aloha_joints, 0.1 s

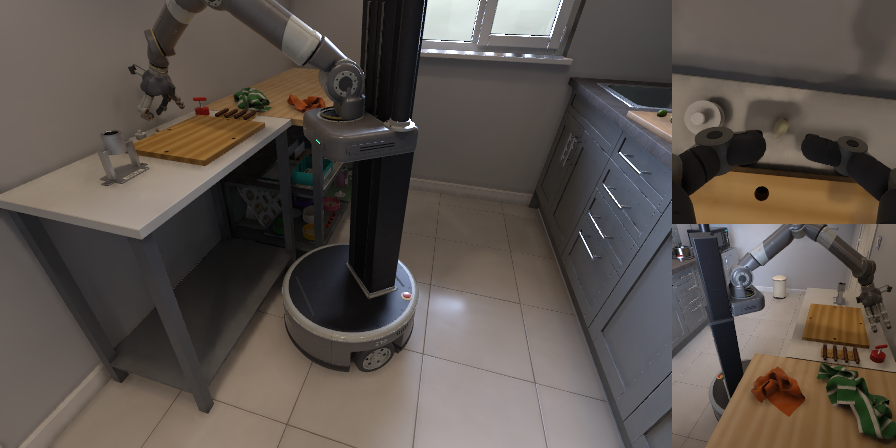R joints 10 49 -45 86 40 44 41, 626 -474 924, 31 -29 -91, -58 -81 6, 27, tips 0 -26 158, 30 124 157, 0 24 160, -30 125 157. Torso joints 718. Base. Camera 479 989 1315, -32 -76 -56, -93 38 1
[0.177, 0.853, -0.785, 1.498, 0.695, 0.775, 0.707, 0.18, 0.000, -0.026, 0.158, 0.030, 0.124, 0.157, 0.000, 0.024, 0.160, -0.030, 0.125, 0.157, 0.718, 0.000, 0.000, 0.000]

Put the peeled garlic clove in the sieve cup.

[0.185, 0.869, -0.784, 1.479, 0.688, 0.794, 0.715, 0.17, 0.000, -0.024, 0.157, 0.030, 0.124, 0.158, 0.000, 0.022, 0.159, -0.030, 0.124, 0.158, 0.718, 0.000, 0.000, -0.001]
